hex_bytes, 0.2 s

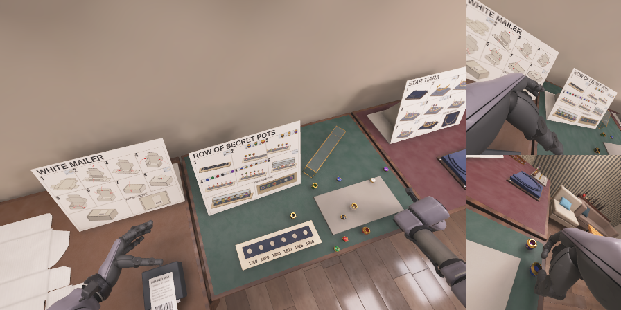R 706 847 195, 0 100 0, 100 0 4, 12, tips 15 27 108, 23 65 109, 5 43 74, -11 40 66, -27 38 60. L -225 641 82, 83 43 35, 47 -22 -85, 96, tips 15 12 123, 26 -105 124, 5 -106 125, -16 -106 122, -40 -102 103. Base. Head -17 60. Camera 877, 0 87 50, 100 0 0

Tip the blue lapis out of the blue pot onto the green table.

7758C36A9800800800E07800800800800800800800800800800800800800800800800800800800800800000800800800800800800800800800800800800800800800800800800800800
